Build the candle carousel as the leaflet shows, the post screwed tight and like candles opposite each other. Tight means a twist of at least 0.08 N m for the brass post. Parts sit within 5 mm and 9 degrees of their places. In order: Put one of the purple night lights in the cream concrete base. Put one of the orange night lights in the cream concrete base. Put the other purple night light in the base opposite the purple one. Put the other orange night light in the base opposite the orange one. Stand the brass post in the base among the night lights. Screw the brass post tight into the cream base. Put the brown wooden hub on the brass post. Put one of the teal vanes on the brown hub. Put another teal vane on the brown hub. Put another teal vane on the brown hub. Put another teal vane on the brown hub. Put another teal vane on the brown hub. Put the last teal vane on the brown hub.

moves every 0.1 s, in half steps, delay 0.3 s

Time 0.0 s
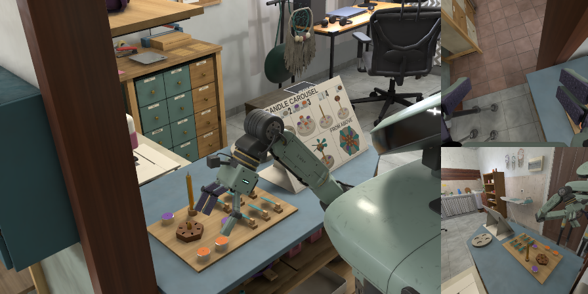C527 R490655467448575460457516589120e574680513

hold
R500498500
R501490496500498502500
R502476489499496504500e488494500
R502462481497494507500e478492500
R507446474496492511500e471486500
R512432467494490513500e463486499
R519418460493486516500e453480497
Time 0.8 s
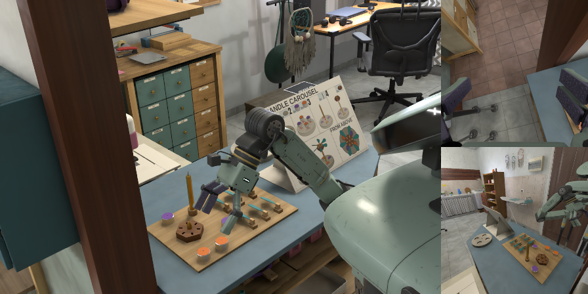C527 R490652465447574459455516588120e571679513

R528410454491482518500e446476494
R539400450490478520500e435476490
R553396449488476523500e432474487
R567392448487472525500e429470483
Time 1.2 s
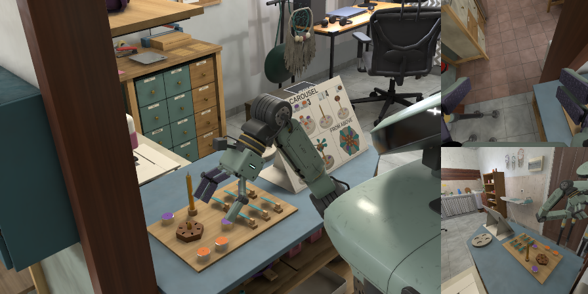C527 R493639459444568453448515584120e565676512

R582394451485466527500e425472480
R597398456485462527500
R608408467483458528500e418470467
R622414480481454528500e399468455
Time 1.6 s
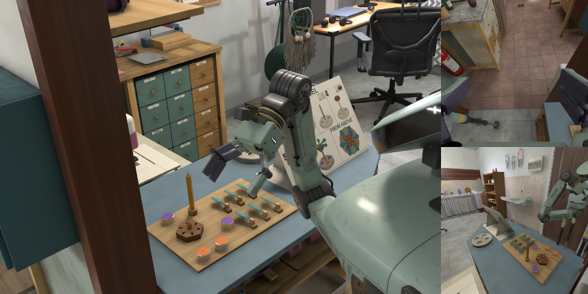C527 R503617449443555439433511573120e552670510

R627430495481450528500e402470450
R631446511483448530500e416462447
R632462527483442530500e415462439
R627478542486438531500e417460433
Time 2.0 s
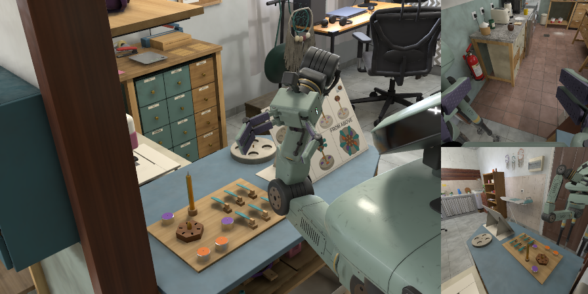C527 R526597442454536419413502550120e536663504

R612496560488438531500e425458429
R598512574488436531500e427456421
R577526583490436531500e435456419
R554536587490440533500e446458421
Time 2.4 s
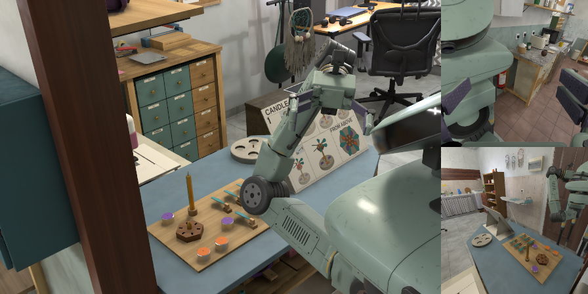C527 R556589449488517402402482509120e516653489

R534544589490444531500e454460423
R515550585491448528500e461466426
R497552578493452526500e468468431
R486550566492458524500e474474440
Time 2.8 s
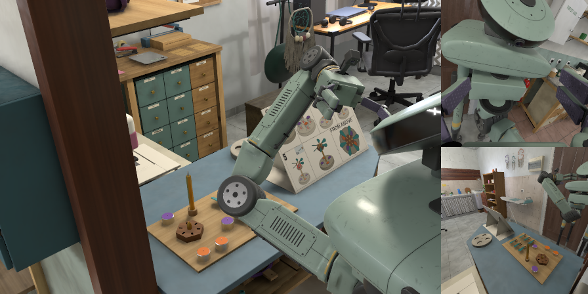C527 R569593464522511403411462475120e507647477

R480544553494464520500e480478449
R479538541495472517500e486482458
R481528528496480513500e492484469
R487520519498488509500e496490480
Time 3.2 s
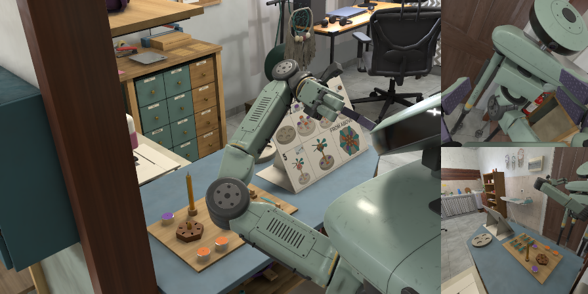C527 R570605482554511417435443450120e499640460

R494510509499494504500
hold
hold
hold
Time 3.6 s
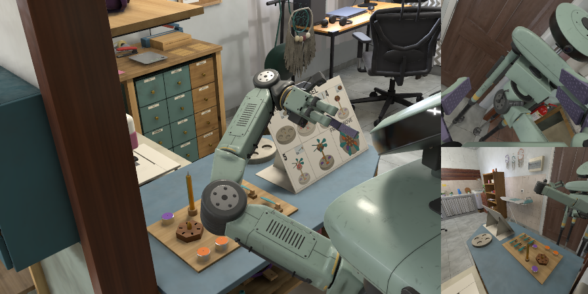C527 R566610487563513423446437445120e498638456

R496504503501494504460
R491512506502486508460e489512486
R484518511502476512460e483520477
R479524516503470516460
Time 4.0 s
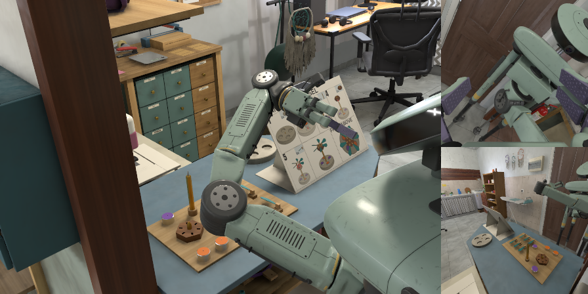C527 R566610487564514424447437444120e498638456

R477526519503468518460
R477528519503464518460
R477530517503464518461
R475530517504464520500
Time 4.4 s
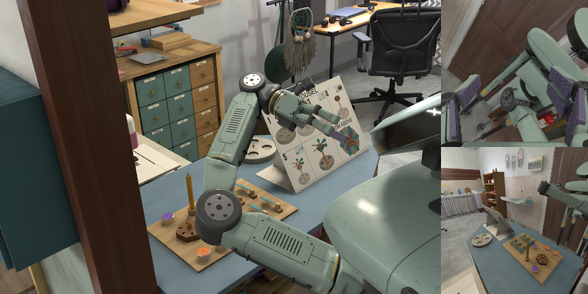C527 R562615490576523439467433434089e494640449

R477528517504466520500e497478442
R477528519504466520500e499478441
R475530519504464520500e501478441
R475528519504464520500e496498448
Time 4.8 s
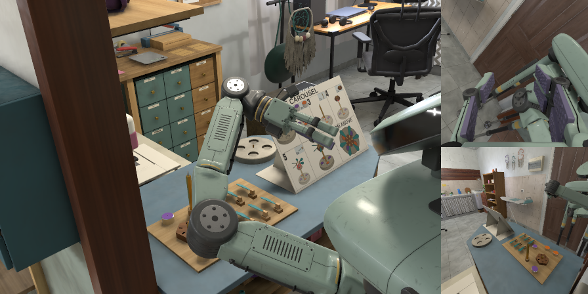C527 R557621494585535460494432427053e493637437

R475528517503466518500e493510456
R473528520503464518500e497504452
R473528520504464520500
R475528517504466520500
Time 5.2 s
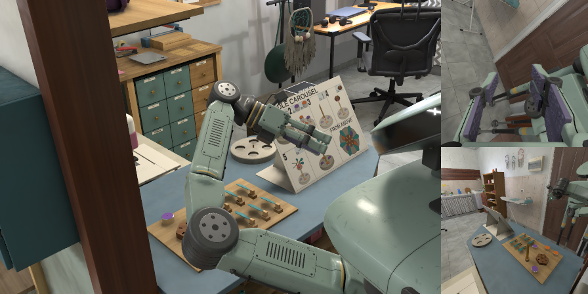C527 R553627497587546481519434427050e492635428

R475530517504464520500e503502453
R475528517503466518500e502508457
R473528518503466518500e507496454
R473528518504464520500e513484451
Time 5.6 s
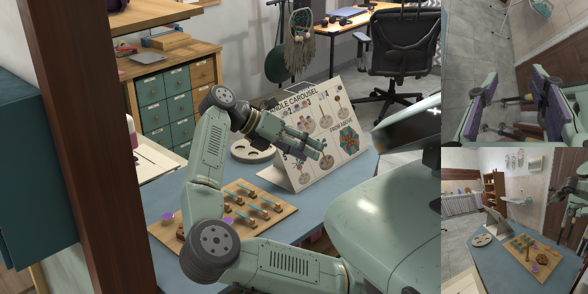C527 R546634502581559507548441435050e493635415

R473528518504464520500e508498458
R473528518504464520500e507502462
R473528518503466518500
R473526518503466518500e513490463
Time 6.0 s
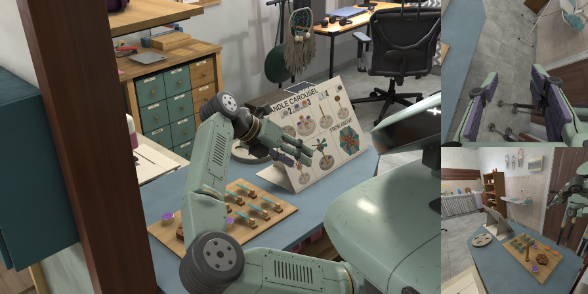C527 R542639505570567525568449447050e494634408

R473526518504464520500e510498467
R473528518504464520500e507502472
R473528518504464520500e508500476
R473528516503464518500e507500482
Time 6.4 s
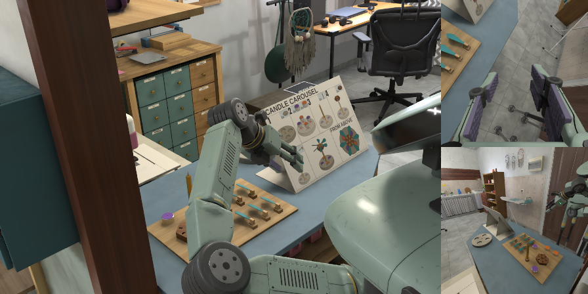C527 R535645509549575544587462468050e496633399

R473526516503466518500e509494484
R473526516504466520500e508492488
R473526516504466520500e504496497
R473526516504464520500e497502505
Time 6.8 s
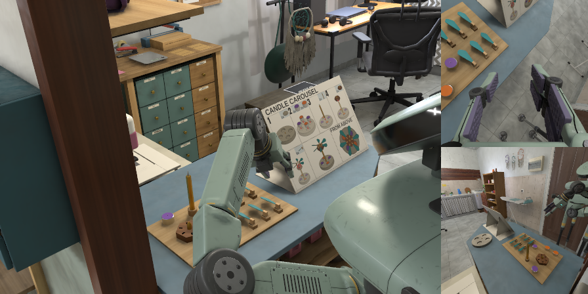C527 R530651513529579554596473488050e497633396

R471528518503464518500e493504514
R473528518504464520500e490504522
R474526515503468518500e492500522
R478520512503470516500e493498526
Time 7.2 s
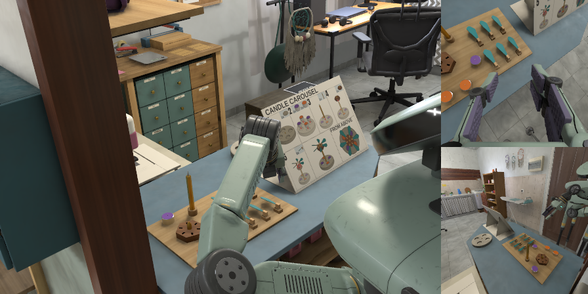C527 R524656516503580560598486512050e498633395

R483516507502478512500e494498524
R489510506502486508500e495500517
R493506504501492504500e498500511
R496504501500494502500e499498506
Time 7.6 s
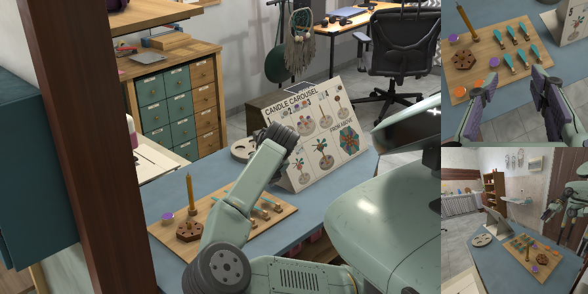C527 R519661519479577560593498535050e496633401

hold
hold
hold
hold
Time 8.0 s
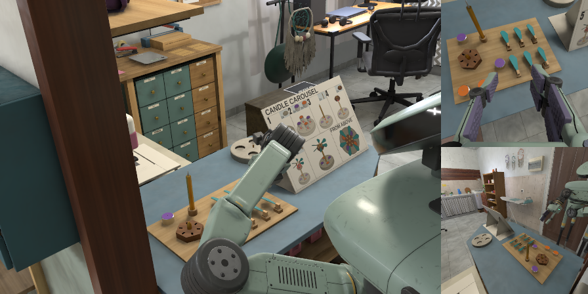C527 R518662520475576560592499540050e495633402

B500498501
B501496503
B502493506
B504489508
B505486511
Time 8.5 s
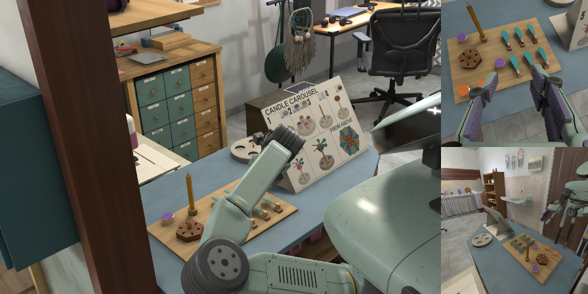C527 R518662519474576559592500540050e496633403

B505483513
B506480515
B507477517
B508474520
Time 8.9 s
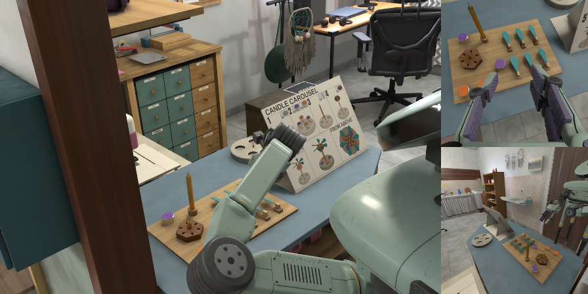C527 R517662521473576559591500542050e498633403

B509471522
B510470523
B511467525
B512464527
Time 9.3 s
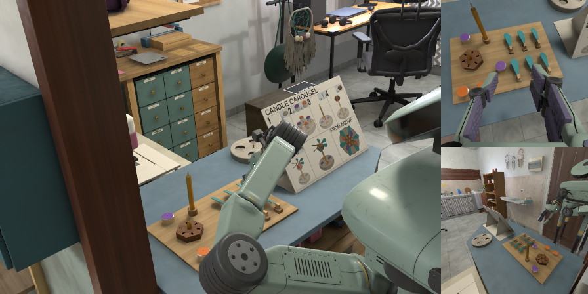C527 R517662524470576557588499547050e503633405

B512463528
B513461530
B513460530
B514458532
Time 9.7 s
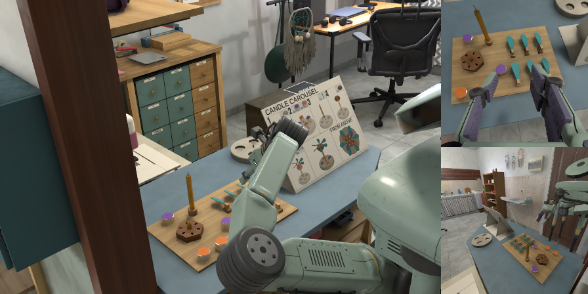C527 R516662528466576555585499553050e511633408

B514456534
B515454535
B515454535
R500500502 B515455534
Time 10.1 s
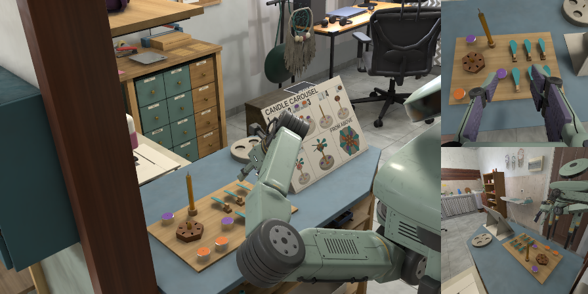C527 R514662533461576552580499561050e520633413

B515454535
B516453535
B516453536
B516453536
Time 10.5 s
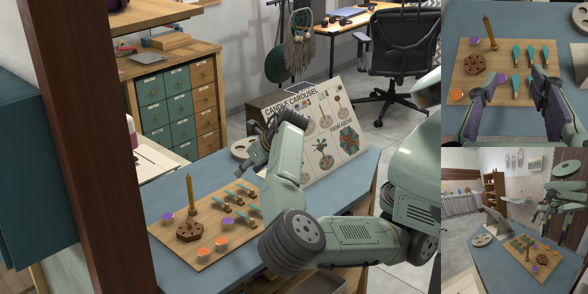C527 R512662538456576547573499568050e529633420

B515454535
B515454535
B515455534
B515457533
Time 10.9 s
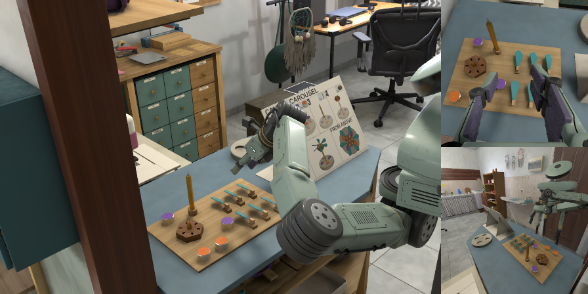C527 R508662544451576542564499577050e541633429

B514457533
B513459532
B513460530
B513462529
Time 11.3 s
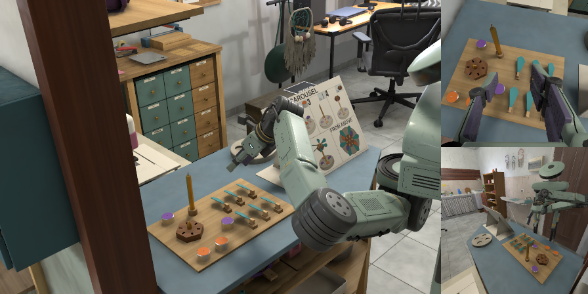C527 R505662548447576538558499582050e546633435

B512464527
B511466526
B510468524
B509472521
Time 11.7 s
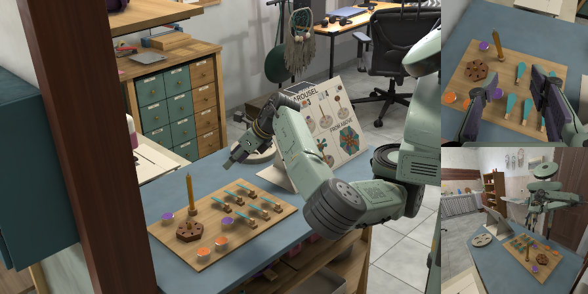C527 R501662552444576532549499587050e554633445

B508473520
B507476518
B506479516
B506483514
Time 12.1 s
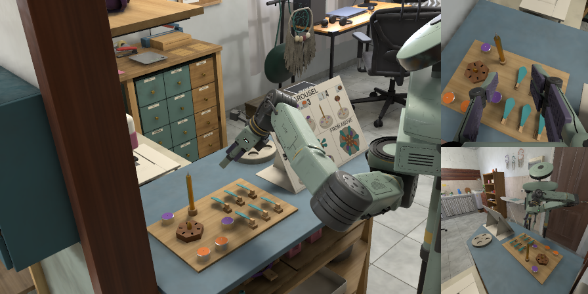C527 R499662554442576529544499590050e558633451

B505485512
B504488509
B502491506
B501495504
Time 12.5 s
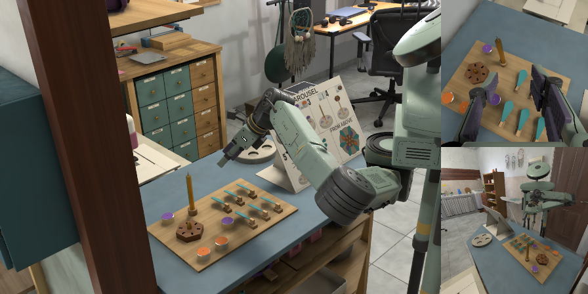C527 R497662556441576526540499592050e560633454

hold
hold
hold
R488494492500506500500
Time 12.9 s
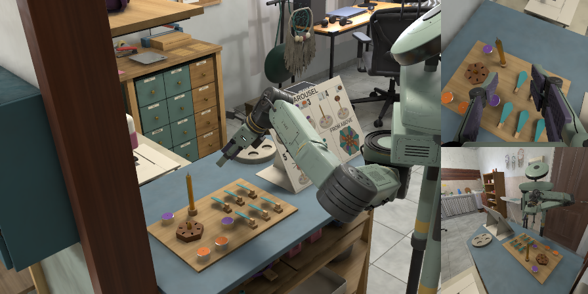C527 R497662556441576525539500592050e562633457

R472494481500512502500
R448512465502518502500
R430536455502524502500
R420554446502526502500
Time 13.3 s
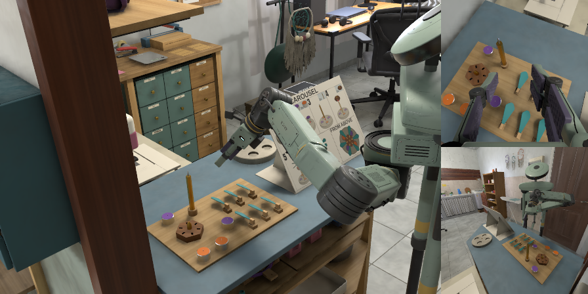C527 R495662555441576527541500591050e562633456

R419560449501526504500
R418562457501526504500
R414566468501526504500
R410564489503528504500
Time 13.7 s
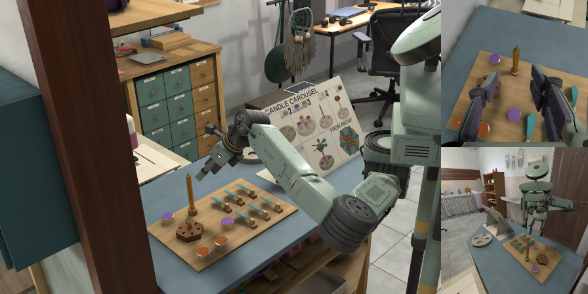C527 R481669546446575538556499583050e562648451

R411560512503528504500
R421556532501524504500
R433550542500518502500
R456536533500512502500
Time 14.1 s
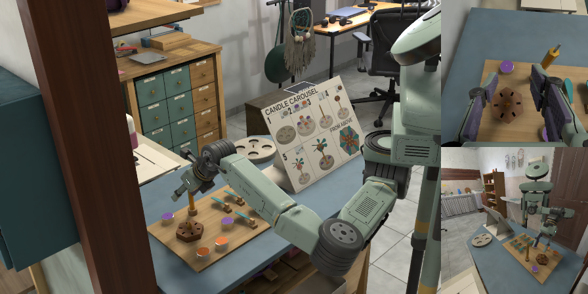C527 R460684541454573550573499568050e553666453

R475526519500506502500
R491516508
R497508505
R500502502
